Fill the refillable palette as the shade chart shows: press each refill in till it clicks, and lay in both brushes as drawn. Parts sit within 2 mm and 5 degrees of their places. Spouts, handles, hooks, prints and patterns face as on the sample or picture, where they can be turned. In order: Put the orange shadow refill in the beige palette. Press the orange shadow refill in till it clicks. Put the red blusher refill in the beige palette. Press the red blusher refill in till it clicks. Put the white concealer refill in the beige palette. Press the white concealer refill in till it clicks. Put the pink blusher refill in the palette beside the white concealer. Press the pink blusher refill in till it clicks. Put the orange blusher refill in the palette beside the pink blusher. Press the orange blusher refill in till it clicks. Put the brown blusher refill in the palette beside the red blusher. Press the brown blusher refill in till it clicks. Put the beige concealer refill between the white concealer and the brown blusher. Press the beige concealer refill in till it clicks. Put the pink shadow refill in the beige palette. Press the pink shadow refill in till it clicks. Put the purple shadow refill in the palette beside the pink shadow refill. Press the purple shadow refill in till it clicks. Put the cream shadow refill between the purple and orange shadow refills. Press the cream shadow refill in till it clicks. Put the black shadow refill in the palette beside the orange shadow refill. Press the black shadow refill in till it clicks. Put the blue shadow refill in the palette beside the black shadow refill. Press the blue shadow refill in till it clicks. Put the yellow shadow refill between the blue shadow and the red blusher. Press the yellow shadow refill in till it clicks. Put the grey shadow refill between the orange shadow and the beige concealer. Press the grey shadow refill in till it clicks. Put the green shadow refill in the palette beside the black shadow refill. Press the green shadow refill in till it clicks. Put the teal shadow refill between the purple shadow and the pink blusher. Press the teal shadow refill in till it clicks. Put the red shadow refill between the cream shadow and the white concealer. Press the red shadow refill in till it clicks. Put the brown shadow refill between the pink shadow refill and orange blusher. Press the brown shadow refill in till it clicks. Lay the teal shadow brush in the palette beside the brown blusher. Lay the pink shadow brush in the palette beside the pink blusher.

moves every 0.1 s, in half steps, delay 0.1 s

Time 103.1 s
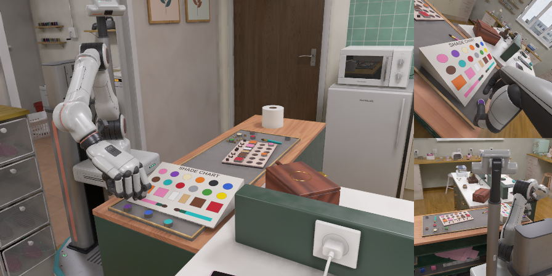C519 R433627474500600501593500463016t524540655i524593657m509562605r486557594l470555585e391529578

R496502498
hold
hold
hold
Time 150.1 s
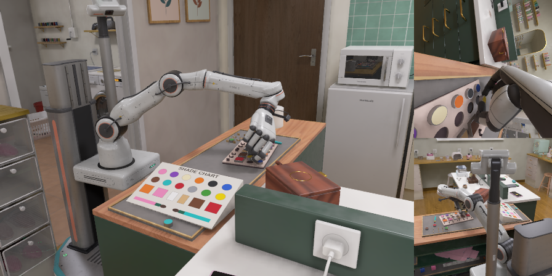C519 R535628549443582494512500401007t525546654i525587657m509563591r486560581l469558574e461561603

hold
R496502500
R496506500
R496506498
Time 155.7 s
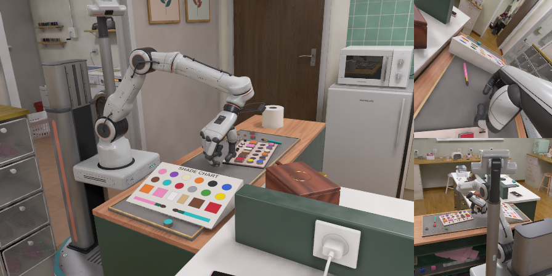C519 R507628536500600500424500435016t524540655i524593657m509562605r486557593l470555584e435536598

R463498485502536501500
R463498485499536502500
R463500485499538502500
R464500483502536501500
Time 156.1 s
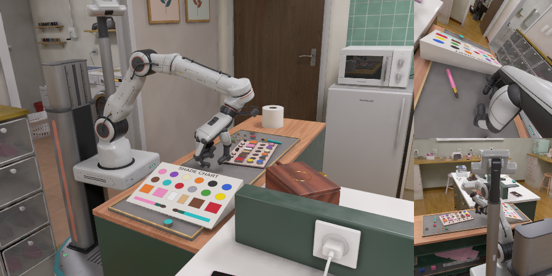C519 R499627533500600500409500459016t524540655i524593657m509562605r486557593l470555584e436538593

R462498482502536501500
R461500484502536501500
R463500485500536500500
R463500485499536502500
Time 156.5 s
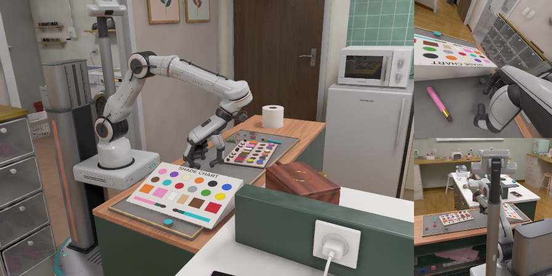C519 R491628529500600501401500485016t524540655i524593657m509562605r486557593l470555584e435539589

R463500485501534503500
R462500482502536501500
R462498482500536500500
R463498485500536500500
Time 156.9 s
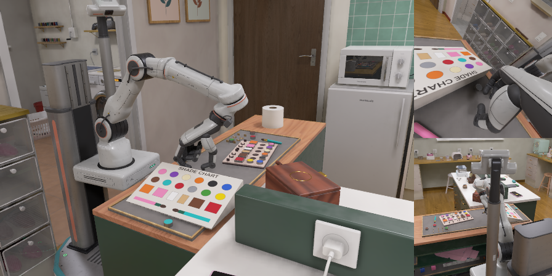C519 R483628526500600501401500513016t524540655i524593657m509562605r486557593l470555584e434540584

R464500487500534500500
R467502486502530501500
R474504490502522501500
R486504493500514500500
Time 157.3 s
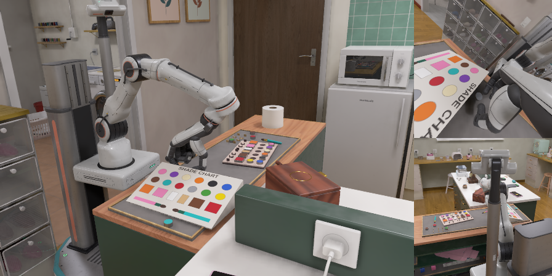C519 R476628522500600501408499538016t524540655i524593657m509562605r486557593l470555584e431541579

R492500498
R497498501500502500500
hold
hold
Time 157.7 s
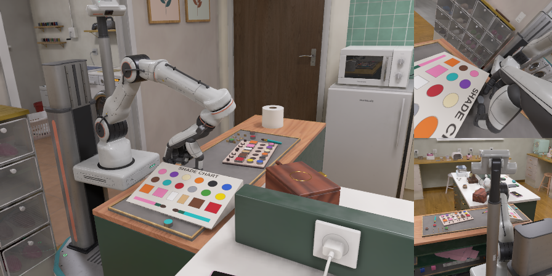C519 R474628521500600501410499544016t524540655i524593657m509562605r486557593l470555584e431541578

hold
hold
hold
R498498504
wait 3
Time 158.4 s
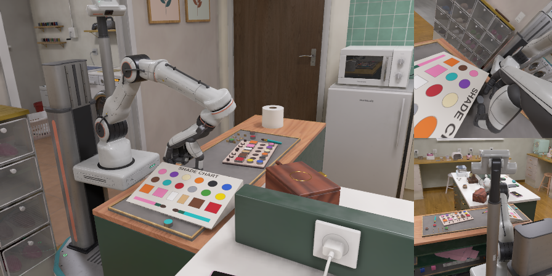C519 R474628522500600501410499544016t524540655i524593657m509562605r486557593l470555584e430541578

R496510503
R494518504
R494522504
R492520503
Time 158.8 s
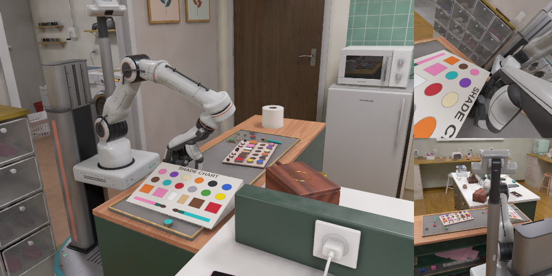C519 R473631522500600501410499544016t524540655i524593657m509562605r486557593l470555584e431541578

R494516504
R497510501t500503500i500497500
R499506502t500505500i500495500
Ri500495500
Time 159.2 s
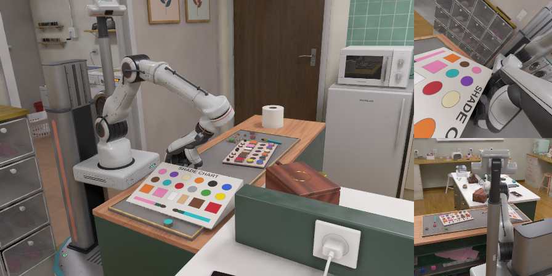C519 R473634523500600501410499544014t524541655i524592656m509562605r486557593l470555584e431541578

R500502500t500503500i500495500
Rt500502500i500495500
hold
Rt500499499i500498499
R500498500t501501498i501496498m500500497r500501498l500501498
R500490500t501505497i501494497m500499495r500500496l501501496
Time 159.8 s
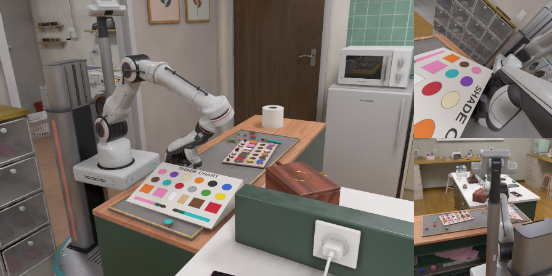C519 R472634523500600501410499545009t524545655i525589657m509562605r486557593l470555584e431541578

R501478503500498500500i501494498r500500496
R506472505500496500500t500507498i501494498m500500495r500500496l501501496
R522470515500488500500m500500495r500500496l501501496
R540472528500480500500i501494498r500501496
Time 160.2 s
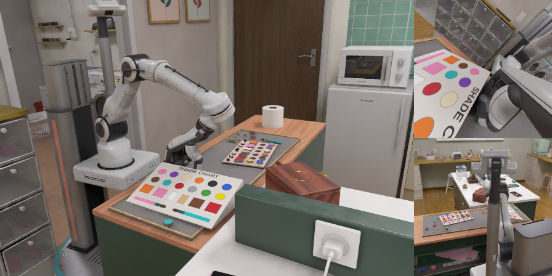C519 R473631523500600501410499543007t525545653i525587656m509561600r486557589l470556580e430541579

R558480541497472501500i501493498m500500496r500501496l500501497
R569490546497466501500m500500496r500501496l500501497
R574496548500462500500
R574498548500462500500m500501496r499501497l500501497
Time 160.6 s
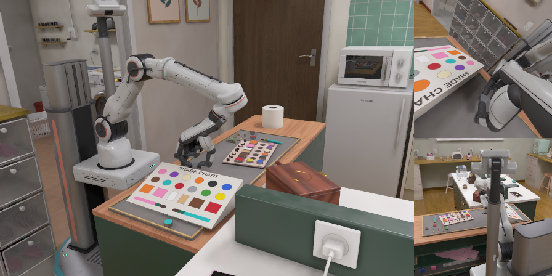C519 R485627531499600500403499524007t524546654i525587656m509561594r486558584l470558576e435541584

R575498551501464498500
R574498548501464498500
R574498546499462497500m500502498r500502499l500501499
R573500548499462497500
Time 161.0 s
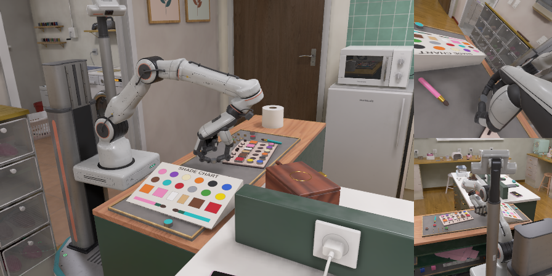C519 R502627541498600501400498495008t524546654i525587656m509562590r486558581l469559573e443545590

R574498548499462497500
R574498548501464498500r499502499
R574498548501464498500
R574498548499462497500
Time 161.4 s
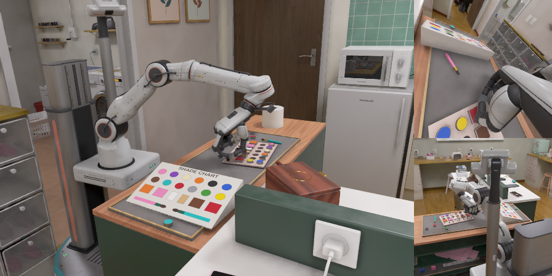C519 R519627552498600500405498468009t524546654i525587656m509564589r486560580l469560573e451550597

R573498548499462497500
R572498545501464498500
R564502539501468498500
R550506530500474496500
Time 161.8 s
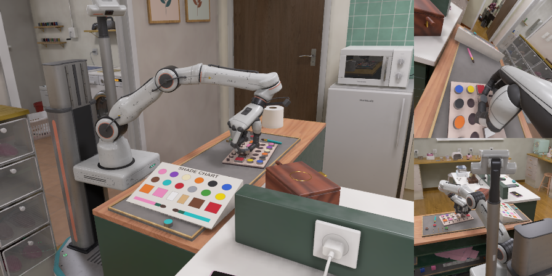C519 R535627562497600500418498442009t524546654i525587656m509564589r485561579l469560572e459557603

R530508516500484496500
R511506505
R503502499
hold
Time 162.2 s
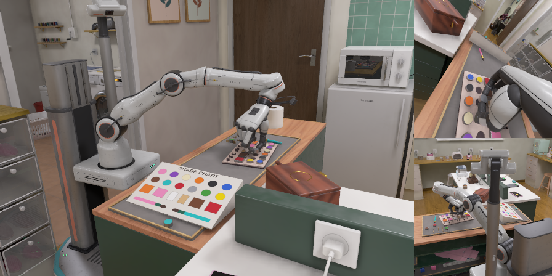C519 R542629567498600500426499432009t524546654i525587656m509564589r485561579l469560572e462561606

hold
hold
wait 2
R497496496
hold
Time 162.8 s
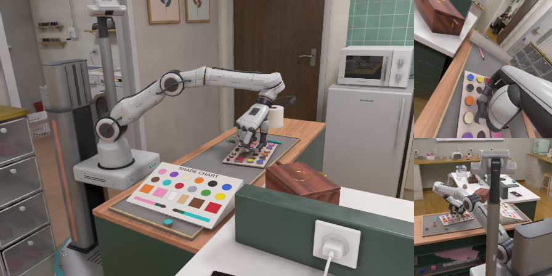C519 R543629567499600500426499432009t524546654i525587656m509564589r485561579l469560572e462561606

R496498498
hold
hold
R497502501
R498504504
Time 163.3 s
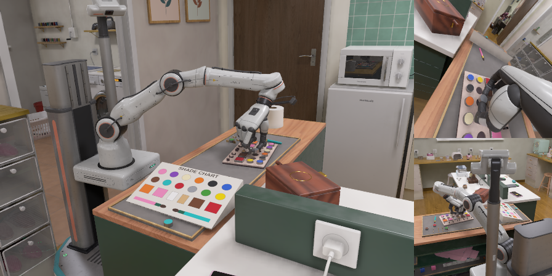C519 R543629567499600500426499432009t524546654i525587656m509564589r485561579l469560572e461561606

R498506504
R498508504
R498508504t501506499i501493497
R498506504t501505499i501495498
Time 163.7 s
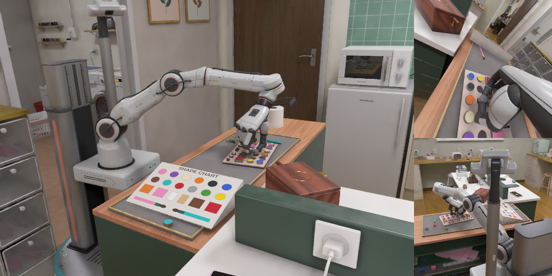C519 R543631567499600500426499432009t524546654i525587656m509564589r485561579l469560572e462561607

R497504501t500502499i500498499
R496504498t500500499i500501500
Rt500499499i500501500
Rt500498499i500502500
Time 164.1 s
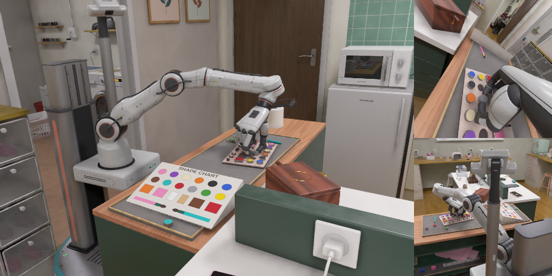C519 R543632568499600500426499432010t524545654i525587656m509564589r485561579l469560572e462561607

Rt500498500i500503500
R498496499t500498500i500503500
R498484499i499503500
R498474499t500504501i500498501m500498517r501496514l502496512
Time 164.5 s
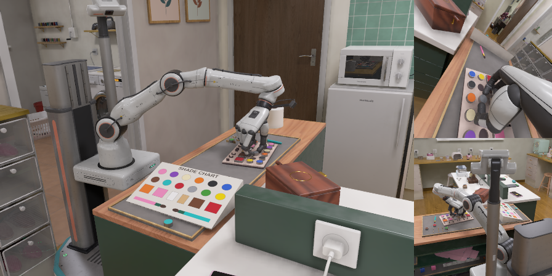C519 R543632568499600500426499432013t524542654i525590656m509564589r485561579l469560572e462561607

R498476499t500506501i500496501
R496486500l501497510
R496492500t500503500i500494500
Rt500502500i501494500
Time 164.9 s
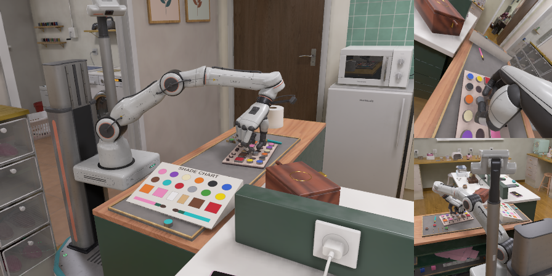C519 R543628568499600500426499432006t524547655i525588657m509562605r486557593l470556584e461560607

R496498498i501494499
R496500498t500502500i501494499
R496500498t500503500i500494500
R498502499t500504500i500495500
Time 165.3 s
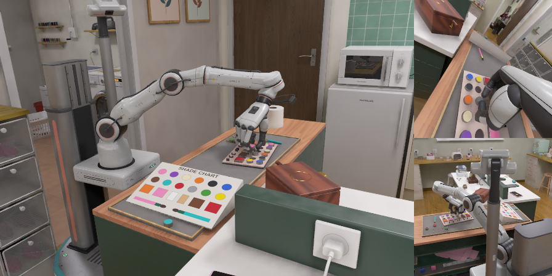C519 R542628568499600500426499432001t524549655i526581657m509562605r486557593l470555585e461560607

R498504499t500504500i500495500
R497506501t500504500
R497508501t500504500
R498512499t500504500i500498500
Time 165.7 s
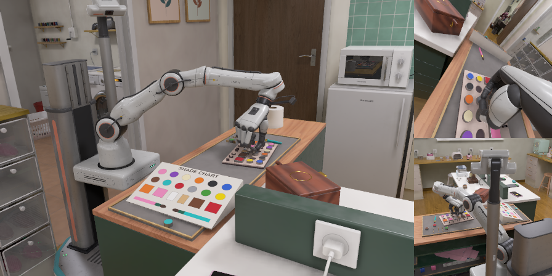C519 R543629568499600500426499433000t524554655i526576657m509562605r486557593l470555585e461560607

R496514498t500505500
R496518498t500501499i500498499
R498524499t501504498i501495498m500500497r500501497l500501497
R498528499t501506497i501492497m500499495r500500496l501500496
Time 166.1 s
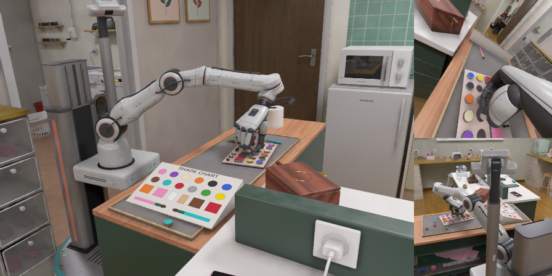C519 R542630568500600500426500433000t524557655i527575656m509562605r486557593l470555585e461560607

R497528501i501493498r500500496l501501496
Rm500500495r500500496l501501496
R499526502t501506498m500500495r500500496
Rr499501496l500501497
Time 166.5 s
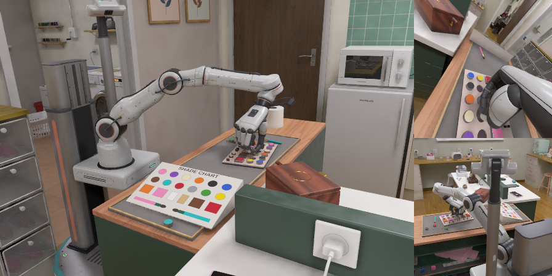C519 R542631568500600499426500433000t524557653i527573654m509561600r486557589l470557580e461560607

R499524502m500500496r499501496l500501497
R499518502m500500496r500501496l500501497
R499508502
R497496501t501501500i500501500m500500501r500500501l501499501
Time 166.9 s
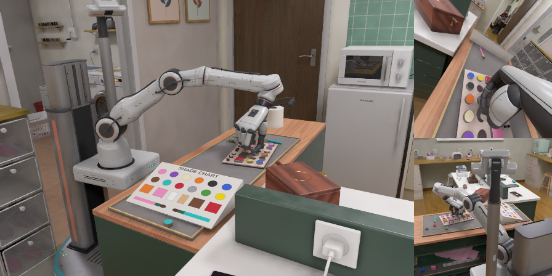C519 R542631568500600499426500433000t524557653i527573654m509562594r486558584l470558576e461560607

R496484503t500491502i498511501m499501506r500498504l501497504
R492480512500498500500t500485502i498515501m499500506r500499509l500499504
R486480529500496500500t500485501i498516501l501497505
R475490557500494500500t500491501m500500503l501498504
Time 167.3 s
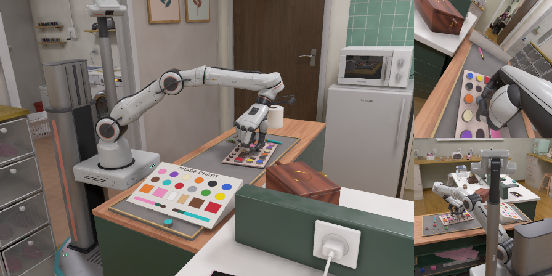C519 R542629569499600500427499432001t524550655i526583656m509562598r486556587l470556579e460559607

R466496577500492500500t500497500m500500503r499500503l501499503
R459498591500490500500m500500503
R457496595500488500500m500500503l500501502
R456498599502488501500m500500503
